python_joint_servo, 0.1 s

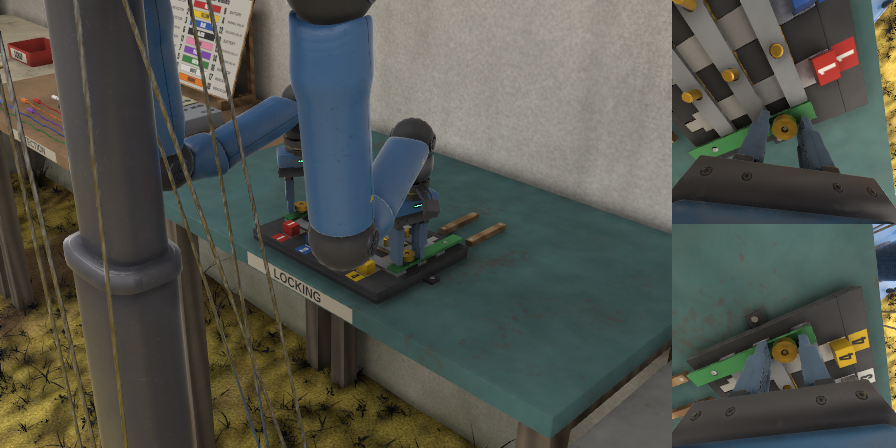R joints -24 1 102 0 -103 -53, 409 -69 52, 0 0 -100, -97 23 0, 37. L joints 1 -4 108 0 -104 53, 409 224 53, 0 0 -100, -81 58 0, 37. Torso joints 787. Base. Camera -595 -938 769, 62 65 -44, 73 -69 0
right.servo_j([-0.419, 0.016, 1.787, 0.002, -1.804, -0.918])
right.gripper.move(0.037)
left.servo_j([0.022, -0.074, 1.886, -0.004, -1.807, 0.928])
left.gripper.move(0.037)
torso.move(0.787)
base.move(0.000, 0.000, 0.000)

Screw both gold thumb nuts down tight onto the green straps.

right.servo_j([-0.419, 0.017, 1.787, 0.001, -1.807, -1.426])
left.servo_j([0.024, -0.072, 1.884, -0.001, -1.809, 1.432])
